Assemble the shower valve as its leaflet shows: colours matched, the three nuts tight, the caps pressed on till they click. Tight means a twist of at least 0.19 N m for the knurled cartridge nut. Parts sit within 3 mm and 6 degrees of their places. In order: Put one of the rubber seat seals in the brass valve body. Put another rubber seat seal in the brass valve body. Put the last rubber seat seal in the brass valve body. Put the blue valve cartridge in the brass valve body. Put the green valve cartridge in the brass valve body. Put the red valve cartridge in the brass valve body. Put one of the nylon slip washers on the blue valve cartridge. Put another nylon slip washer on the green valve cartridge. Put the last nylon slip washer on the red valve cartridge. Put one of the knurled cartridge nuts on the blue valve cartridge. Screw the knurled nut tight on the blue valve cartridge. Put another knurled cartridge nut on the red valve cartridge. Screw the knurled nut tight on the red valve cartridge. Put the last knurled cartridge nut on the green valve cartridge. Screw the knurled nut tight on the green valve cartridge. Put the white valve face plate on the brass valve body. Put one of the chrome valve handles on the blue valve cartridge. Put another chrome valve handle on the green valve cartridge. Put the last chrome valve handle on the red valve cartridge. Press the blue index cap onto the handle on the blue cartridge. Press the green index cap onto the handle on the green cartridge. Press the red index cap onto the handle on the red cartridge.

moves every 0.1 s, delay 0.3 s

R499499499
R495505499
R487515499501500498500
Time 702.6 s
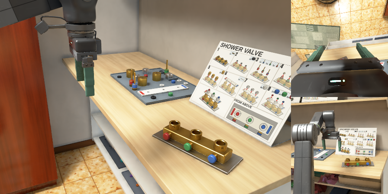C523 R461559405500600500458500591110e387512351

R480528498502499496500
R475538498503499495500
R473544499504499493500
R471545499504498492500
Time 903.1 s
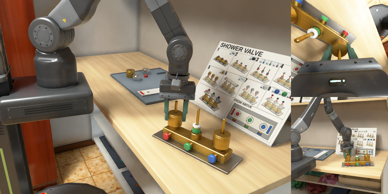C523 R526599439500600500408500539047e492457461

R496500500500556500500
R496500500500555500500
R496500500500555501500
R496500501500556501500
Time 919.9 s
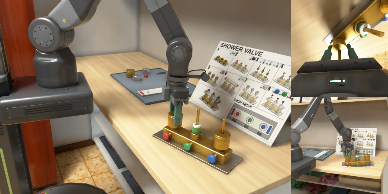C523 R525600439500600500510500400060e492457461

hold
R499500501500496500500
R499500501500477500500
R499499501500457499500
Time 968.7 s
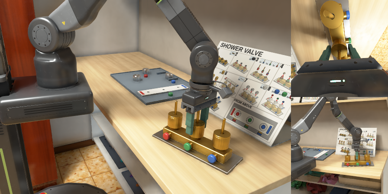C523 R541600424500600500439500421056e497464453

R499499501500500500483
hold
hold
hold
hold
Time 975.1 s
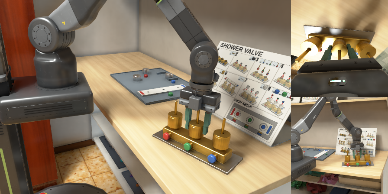C523 R541600424500600500579500439047e497464453

R498500501500524500500
R498500501500517500500
hold
hold
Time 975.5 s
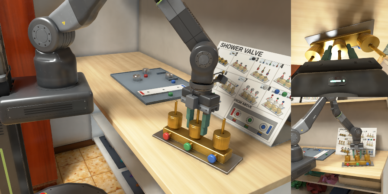C523 R541600424500600500555500417047e497465453

R499499500500500500500
hold
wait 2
R499499500500500500514
R498499501500501500512
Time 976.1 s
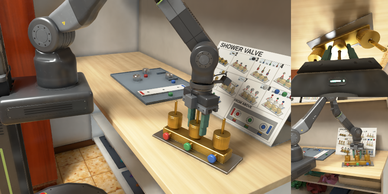C523 R541600424500600500548500412048e497465453

R498499501500502500500
R498499500
hold
hold
hold
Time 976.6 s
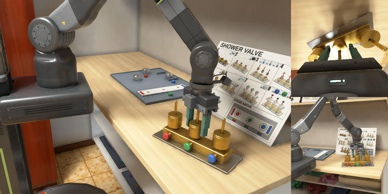C523 R541600424500600500546500411060e497465453

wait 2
R499485501
R499471502
R500473506500494500500
R503484511500488500500
R505491516500484500500
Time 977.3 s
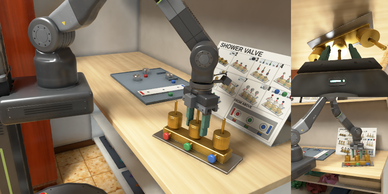C523 R541594425500600500546500411060e494461454

R503494519500482500510
R501496520500482500500
R501497521500482500500
R500498521500481500500
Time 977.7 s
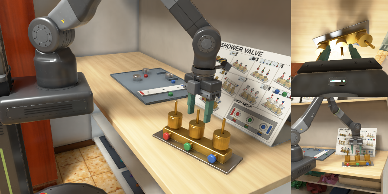C523 R543590430500600500562500421060e492458458

R499499522500481500500
R498499522500482500500
R498499522500482500500
R498499522500481499500
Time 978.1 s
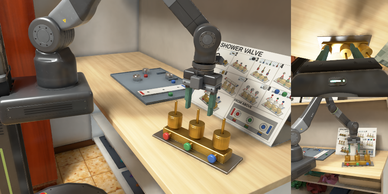C523 R544589439500600500583500444070e492457463

R497500523501481500500
R496500524501482500500
R496501524500482500500
R495501524500482500500
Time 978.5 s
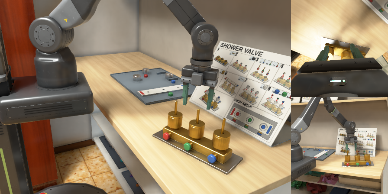C523 R544589448500600500594500466070e492456469

R495501524500481500500
R495500524500481500500
R495500525500482500500
R494501525500482500500
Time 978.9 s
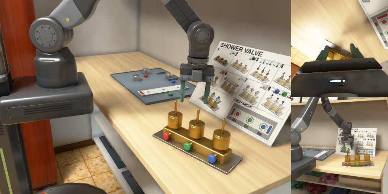C523 R542590459500600500600500497070e491455475

R493502525500482500500
R493502525501481500500
R494501525501481500500
R493501525500482500500
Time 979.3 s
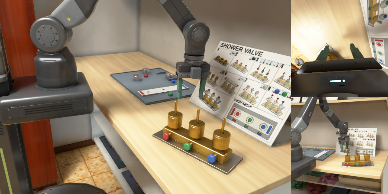C523 R541590469500600499598500521070e490455481

R492502525500482500500
R492502525500482500500
R492502526500482500500
R492502526500481500500
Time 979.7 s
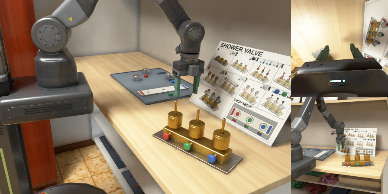C523 R539591480500600500588500548070e489455488

R492502526501481500500
R492502526501482500500
R492503526500482500500
R491503526500481500500
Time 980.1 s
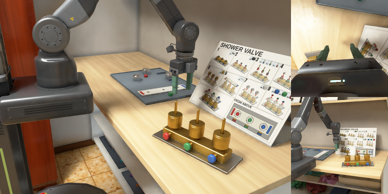C523 R536593491500600499571501570070e487455495

R491503526500481500500
R491503526500482500500
R491503526501482500500
R491503526501481500500
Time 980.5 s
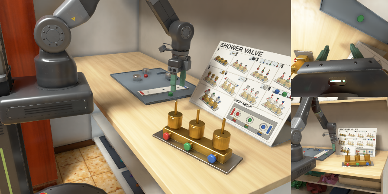C523 R533594503500600500549500587070e485456502

R491503526500482500500
R491503526500482500500
R491503526500481500500
R491503526500481500500
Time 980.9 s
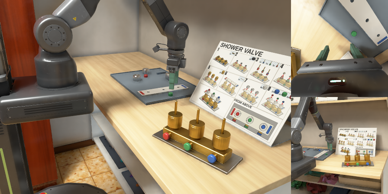C523 R530596514500600500523500597070e483457509

R491503526501482500500
R491504526501482500500
R491504525500482500500
R491505525500482500500
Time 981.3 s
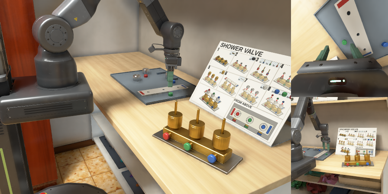C523 R526597526500600499495501600070e481458516

R492505525500482500500
R494505520501485500500
R495504514501489500500
R497502507500494500500
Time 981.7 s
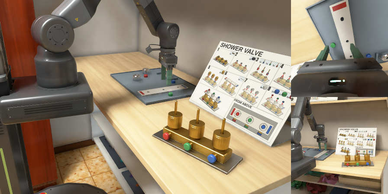C523 R523600539500600499465501594070e479461524

hold
hold
hold
hold
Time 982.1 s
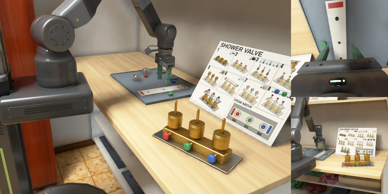C523 R522601543500600499455501589070e478462526

hold
R500499498
hold
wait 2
R500512499
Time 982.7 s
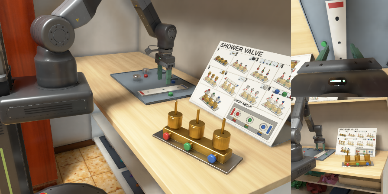C523 R522601543500600500455500589070e478462526

R501525499
R501529499
R500523500
R498513499
R499504499
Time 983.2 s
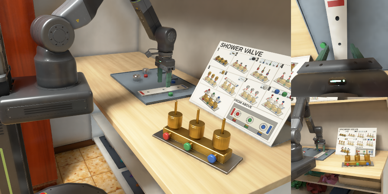C523 R522608543500600499455500589070e482468529

hold
R499499499501500500479
hold
R500499499500500500500
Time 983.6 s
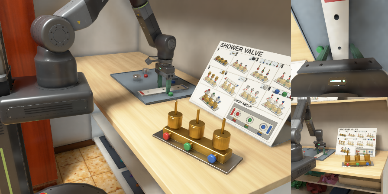C523 R522613543500600500455500589070e484471531

hold
hold
hold
hold
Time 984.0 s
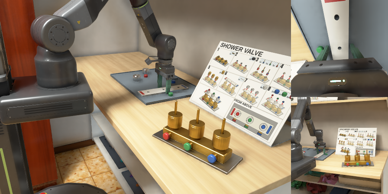C523 R522613543500600500455500589060e484471530

hold
R499495499
R498490498
R496481493500502500500
R493474485500505500500
R490471472500509500500
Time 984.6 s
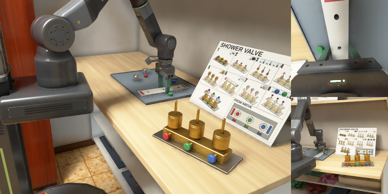C523 R522612542500600500455500589058e483469530

R489471460500512500500
R491473453500514500500
R493476450500515500500
R496479449500515500500
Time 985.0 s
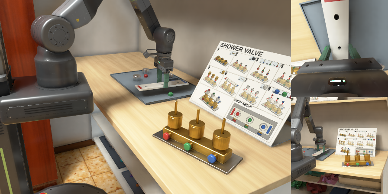C523 R518600531500600500466500594058e478458520

R500480448500515500500
R503482447499515500500
R505483447499515500500
R507484447499515500500
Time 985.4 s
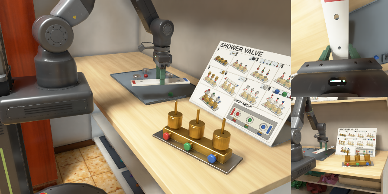C523 R516592513500600501485499599058e475449505

R509485448500515500500
R511487448500515500500
R513487448499515500500
R515488448499515500500
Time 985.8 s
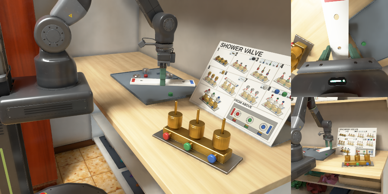C523 R518585490500600500508500600058e474444490

R516489448499514500500
R518490448499514500500
R520492449499515500500
R521493449499515500500
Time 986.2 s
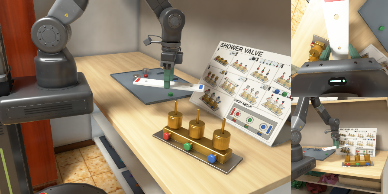C523 R523579468500600501530499595058e474443477

R522495450499515500500
R523496450500515499500
R523498453500514499500
R520500461499512500500
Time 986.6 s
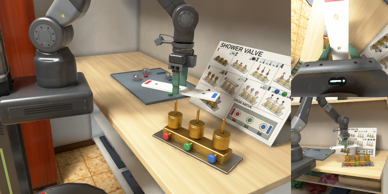C523 R531576445499600500550500586058e478446466

R515502472499509500500
R507502486
R501500496500502499500
hold
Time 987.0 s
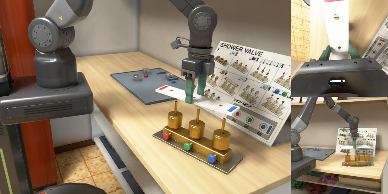C523 R540576426499600500566500575058e484451456

R499498501
hold
hold
R499499502
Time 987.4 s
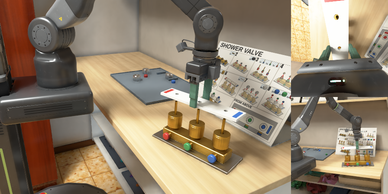C523 R541577424500600500569500573058e484452456

R499499503
hold
hold
hold
R498506500
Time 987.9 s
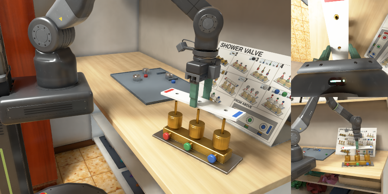C523 R541577425500600500569500573058e485452456

R497513499
R497515499
R498513500
R499519501
R499524501
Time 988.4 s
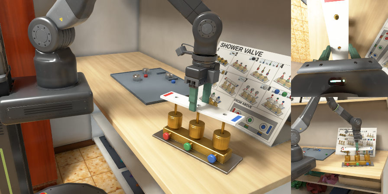C523 R541582424500600500569500573058e487454455

R499522501
R499515501
R498508501
hold
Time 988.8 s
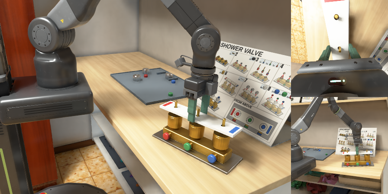C523 R541591424500600500569500573058e492459454

hold
R499499500500499500515
R499499500500499500512
hold
hold
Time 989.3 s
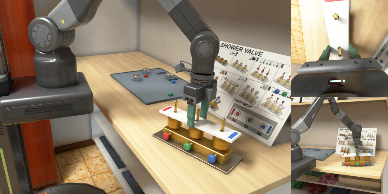C523 R541593424500600500569500573058e493460454

hold
hold
hold
hold
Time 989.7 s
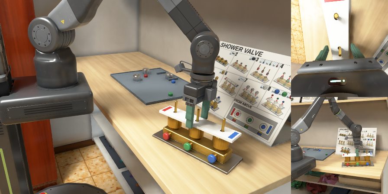C523 R541593424500600500568500573070e493460453

R499493501
R497488502
R489486509
R480487518500500500484
R471490530
R466492539
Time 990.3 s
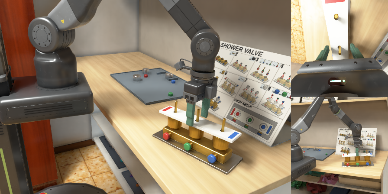C523 R540590425500600500568500573070e491457455

R466495544
R467497546
R470500547
R472501549500500500500
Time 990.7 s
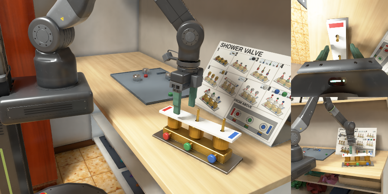C523 R528586439500600500568500573059e483449464

R474502550
R476502551
R478503551
R480504552501499500500
